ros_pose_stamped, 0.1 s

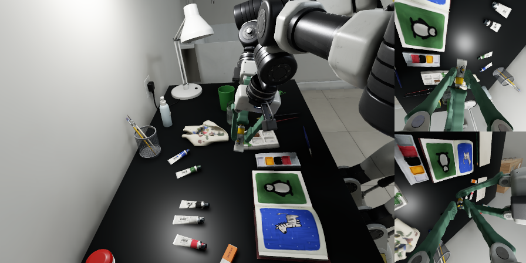R 580 91 193, 14 66 -73, -5 75 66, 19. L 584 129 168, 26 -26 -93, 97 7 25, 21. Camera 597 687 582, 16 -80 -58, -99 -12 -11
right_pose: {position: {x: 0.5802, y: 0.0914, z: 0.1929}, orientation: {x: 0.002, y: 0.931, z: 0.356, w: 0.077}}
right_gripper: {position: 0.0186}
left_pose: {position: {x: 0.5838, y: 0.1288, z: 0.1681}, orientation: {x: 0.682, y: 0.708, z: -0.002, w: 0.186}}
left_gripper: {position: 0.0207}

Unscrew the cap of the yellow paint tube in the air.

right_pose: {position: {x: 0.5801, y: 0.0915, z: 0.1933}, orientation: {x: 0.002, y: 0.931, z: 0.356, w: 0.078}}
right_gripper: {position: 0.0000}
left_pose: {position: {x: 0.5837, y: 0.1287, z: 0.1682}, orientation: {x: 0.682, y: 0.708, z: -0.002, w: 0.186}}
left_gripper: {position: 0.0172}
